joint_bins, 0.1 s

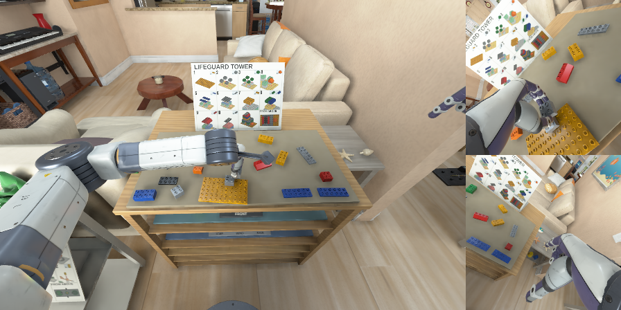R joints 46 73 10 119 84 -115 27, 391 -420 329, 0 0 -100, 100 0 0, 72, tips 15 -12 123, 15 105 124, 6 44 74, -10 40 66, -21 39 60. L joints 76 24 -82 114 42 -87 74, 510 -11 74, 2 0 -100, -98 22 -2, 28, tips 15 -25 125, 24 -68 125, 7 -68 125, -10 -41 58, -22 -41 52. Torso joints 608. Base. Head 0 45. Camera 131 1 522, 71 0 -71, 0 -100 0

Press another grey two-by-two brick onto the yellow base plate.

129 128 127 128 128 128 128 190 128 128 128 128 128 128 128 128 128 128 128 128 128 128 128 127 141 128 137 126 126 132 35 128 128 128 128 128 128 128 128 128 128 128 128 128 128 128 128 128 128 128 128 128
